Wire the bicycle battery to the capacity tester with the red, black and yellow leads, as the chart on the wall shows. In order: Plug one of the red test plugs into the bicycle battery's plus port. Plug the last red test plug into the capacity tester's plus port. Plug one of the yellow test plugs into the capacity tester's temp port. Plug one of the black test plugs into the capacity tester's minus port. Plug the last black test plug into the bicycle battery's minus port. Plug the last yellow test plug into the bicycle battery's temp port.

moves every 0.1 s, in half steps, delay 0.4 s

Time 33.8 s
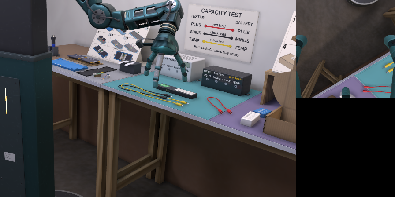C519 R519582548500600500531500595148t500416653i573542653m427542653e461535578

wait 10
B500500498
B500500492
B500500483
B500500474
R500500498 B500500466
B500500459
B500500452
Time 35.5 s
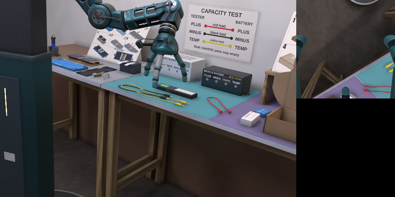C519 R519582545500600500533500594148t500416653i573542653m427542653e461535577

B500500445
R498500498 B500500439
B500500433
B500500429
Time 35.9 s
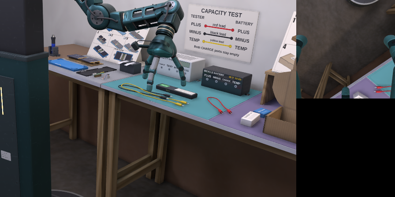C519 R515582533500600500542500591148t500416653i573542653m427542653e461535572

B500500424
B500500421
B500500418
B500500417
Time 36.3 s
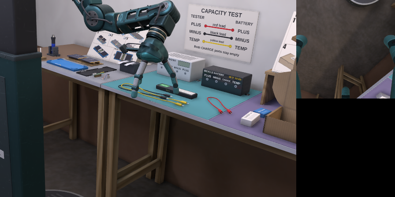C519 R505583509500600500561500579148t500416653i573542653m427542653e460535558

B500500416
B500500415
B500500415
B500500418
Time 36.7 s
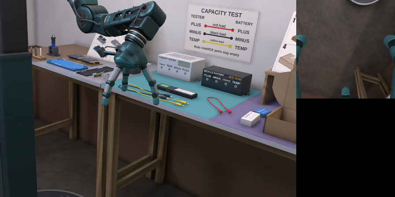C519 R487583486500600500578500563148t500416653i573542653m427542653e455535544

B500500421
B500500424
B500500427
B500500432
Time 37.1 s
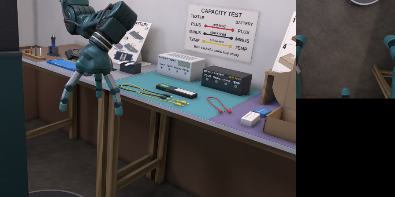C519 R463583467500600500591500541148t500416653i573542653m427542653e446535531

B500500439
B500500445
B500500451
B500500458
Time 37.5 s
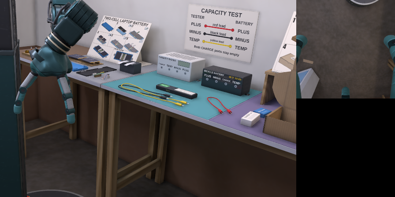C519 R442583457500600500597500523148t500416653i573542653m427542653e439535524

R502500500 B500500466
B500500474
B500500482
R502498502 B500500490
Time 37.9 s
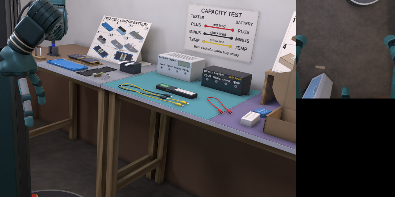C519 R421583451500600500600500506148t500416653i573542653m427542653e429535517

B503500496
B512500496
R502500500 B524500492
B537500486
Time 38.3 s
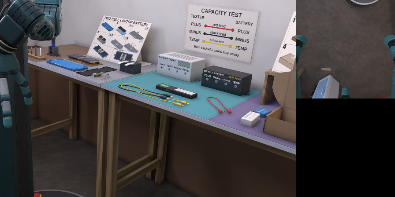C519 R415582450500600500600500500148t500416653i573542653m427542653e426535515

B548499482
B556499478
B561499477
B565499476
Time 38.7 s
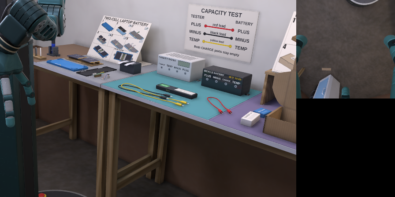C519 R419582450501600500600499498148t500416653i573542653m427542653e430535515

B565498475
B562498476
B557499479
B549499483
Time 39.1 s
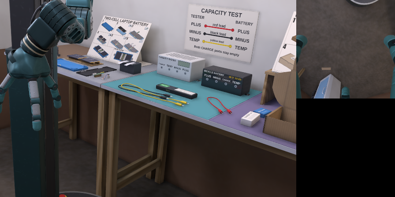C519 R439582448500600500600500491148t500416653i573542653m427542653e455535512

B539499485
B527500490
B514500496
hold
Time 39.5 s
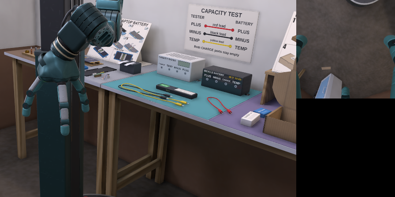C519 R456582445500600500599500485148t500416653i573542653m427542653e476535507

hold
hold
hold
hold
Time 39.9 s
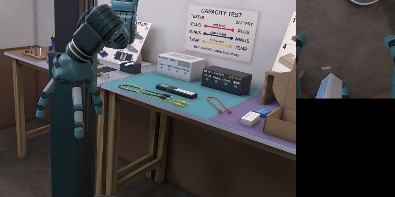C519 R461582444500600500598500483148t500416653i573542653m427542653e482535506

hold
hold
hold
hold
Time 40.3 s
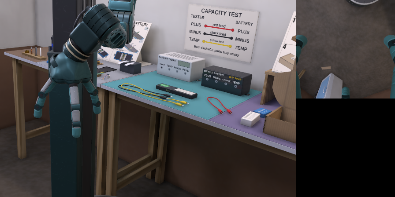C519 R460582444500600500598500483148t500416653i573542653m427542653e482535506

hold
R526508524490502497500t500503500i497498500m503498500
R551516551478504493500t500509500i493496500m507496500
R567516578469506488500t500512500i490494500m510494500
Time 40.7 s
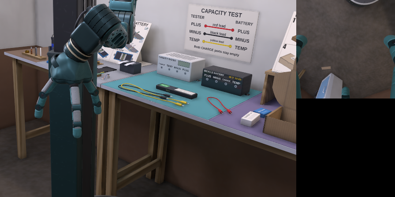C519 R460582444500600500598500483148t500416653i573542653m427542653e482535506

R570510594465508484500t500510500i491495500m509495500
R575506603465510478500t500507500i491495500m509495500
R577500603466512472500t500505500i491495500m509495500
R578494597470516466500t500505500i491495500m509495500
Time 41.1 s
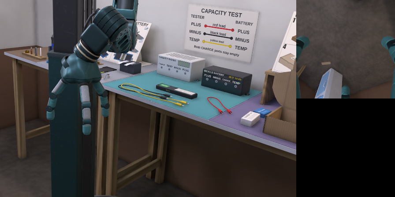C519 R469585452504599486598493480135t500425653i565538653m435538653e485545521

R584492591474520462500t500506500i491495500m509495500
R593488578477526457500t500507500i491495500m510494500
R600486566483528453500t500508500i490494500m510494500
R605486549487532453500t500508500i490494500m510494500
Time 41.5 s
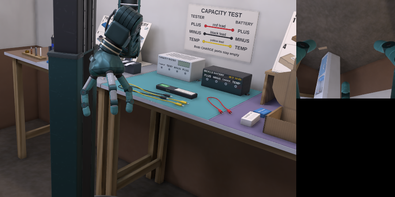C519 R485584473520590460592469476112t500433653i554531653m446531653e486555551

R607488537493534456500t500508500i490494496m510494495
R600490534497536460500t500508499i490494490m510494490
R594492534502536466500t500508500i490494487m510494486
R585496543504536470500t500511496i490494488m510494489
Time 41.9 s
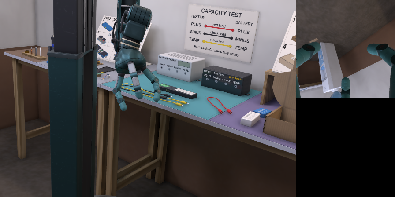C519 R506581487535574442571439465088t500443653i543525653m457525653e483555572

R578498553506536472500t500512492i490494493m510494494
R568500566508536475500t500511488i491495497m509495497
R561500576511536477500t500512488
R554502587513536479500t500510492i495497499m505497499
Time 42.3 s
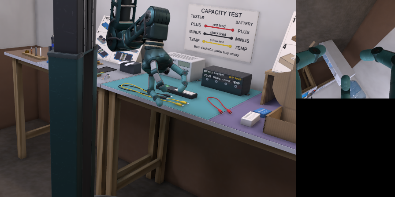C519 R524579494535565433546426452062t500452652i531518642m470517641e478555574

R544504597517534479500t500508496
R535504608519530481500t500506499i498499500
R529502616521528483500t500505500
R528502620521524485500t500504500
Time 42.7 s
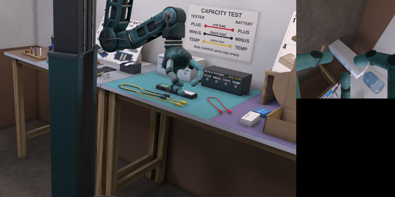C519 R537578508527564428518423439037t500468639i521512637m479512637e473555570

R530502622523522485500t500503499i498499499m502499499
R538502620523522485500t500504498i496497497m504497497
R547502615521524485500t500501500i501500500m499500500
R559502612519526483500
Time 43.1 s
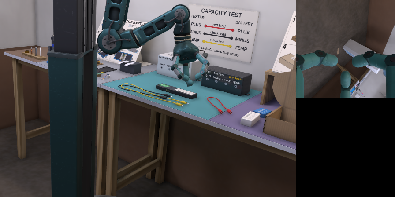C519 R544579535519571432491432427027t500477637i518511637m482510636e472555562

R567500610517528481500
R573498608517528481500
R575498605515528481500
R577498603515526481500
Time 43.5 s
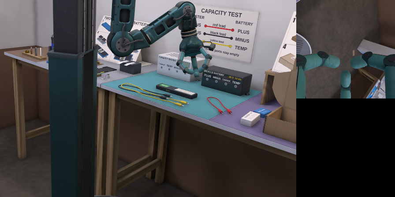C519 R554579559517578439470445422024t500479636i518510636m483510635e484556561

R576496599515524483500
R570494590513520485500
R563494580511518485500
R552494565509514487500
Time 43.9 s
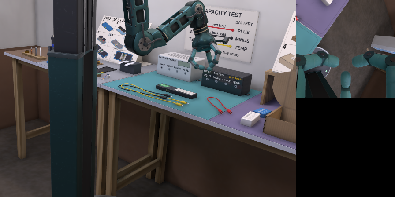C519 R569579582515581444447459426026t500479636i519511636m482511636e500554571

R539492550507510490500
R522494529506504494500
hold
R500500500
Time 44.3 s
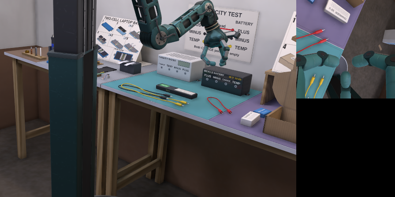C519 R582578599516584448434470431026t500479636i519511636m482511636e512550581

hold
hold
R500506500e500506500
R500518500e500518500
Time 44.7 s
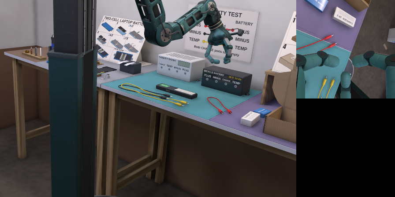C519 R585577603517585450431474432026t500479636i519511636m482511636e514548583

R500532500e500532500
R500542500e500540500
R500552500e498544498
R500550500e498544498
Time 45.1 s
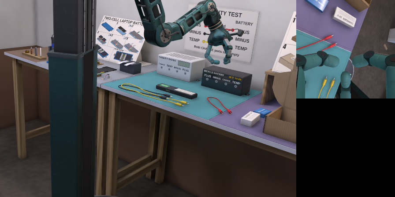C519 R585579603517585450432474432026t500479636i519511636m482511636e514550583

R500548500e500544498
R500544500e500542500
R500540498e500540500
R500538498e500540500
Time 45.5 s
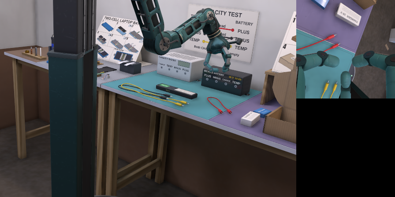C519 R585589603517585450432474432026t500479636i519511636m482511636e514559583

R500540500e500542500
R498542500e500542500
R500540500e500542500
R500542500e500542500
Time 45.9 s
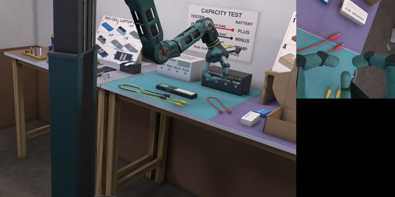C519 R585598603517585450432474432026t500479636i519511636m482511636e514568583

R500542500e502542500
R500540500e500542500
R500540500e502542500
R500536500e502542502
